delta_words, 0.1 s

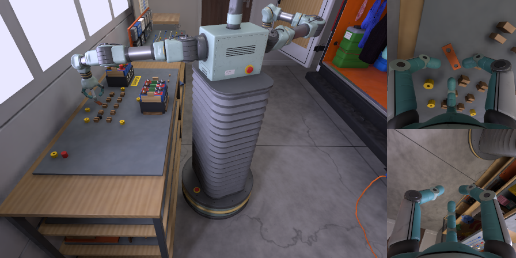R 476 497 1457, 0 100 0, -100 0 -1, 34, tips 0 -25 146, 22 12 147, -22 12 147. L -600 682 1114, 4 100 6, 57 -7 82, 45, tips 0 31 133, 26 -15 133, -26 -15 133. Base. Camera 729, 1 64 77, 100 -1 0

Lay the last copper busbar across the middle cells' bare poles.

R right 0 open 1t500500500i500501500m499500500 L down 5 away 1 cw 3 open 1t500500500i500500500m500500500 B500500500
